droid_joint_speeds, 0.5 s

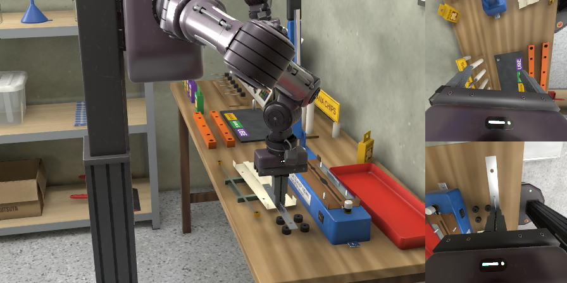R joints 78 80 -114 133 -64 -25 48, 265 -282 109, 0 0 -100, -100 0 0, 2. L joints 134 79 -131 126 -74 4 -150, 411 303 281, 19 -11 -98, -94 27 -22, 110. Torso joints 790. Base. Camera -105 -1372 726, 18 91 -38, 98 -20 -1

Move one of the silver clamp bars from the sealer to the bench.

[-0.33, 0.10, -0.20, -0.26, 0.61, -0.14, -0.56, 1.00, -0.01, -0.01, 0.00, -0.01, 0.01, 0.00, 0.00, 0.00, 0.000, 0.000, 0.000, 0.000]
